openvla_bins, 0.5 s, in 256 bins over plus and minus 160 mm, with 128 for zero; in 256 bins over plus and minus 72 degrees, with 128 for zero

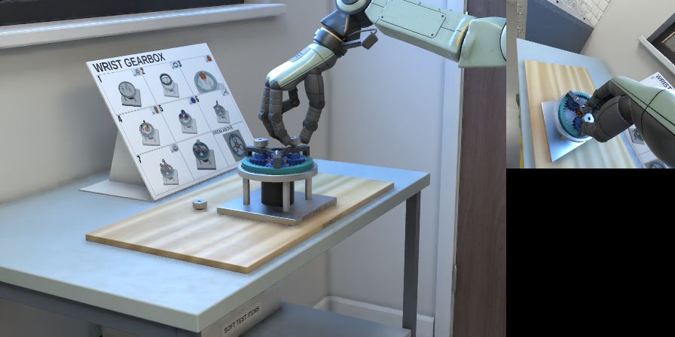R 73 -61 1515, 1 97 23, -98 5 -17, 17, tips 19 37 149, 31 73 149, 8 73 150, -13 52 67. Camera 451, -2 -97 -24

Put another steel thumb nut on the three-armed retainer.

128 128 128 129 182 141 4 129 127 128 128 129 128 128 129 128 128 128 128
